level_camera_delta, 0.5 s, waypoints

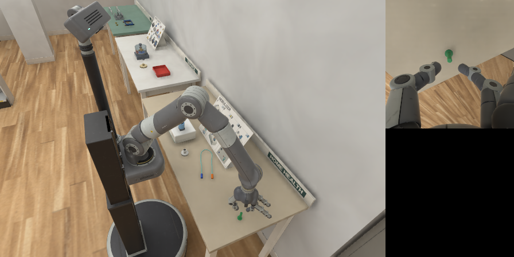R 279 1064 590, 5 100 0, 99 -5 -16, 34, tips 0 -30 176, 30 125 157, 0 28 178, -30 125 157. Base. Camera 1169, 2 67 74, 100 -3 0

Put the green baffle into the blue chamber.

R501509499500500500492t500506500i500500500m500494500r500500500 B500500500
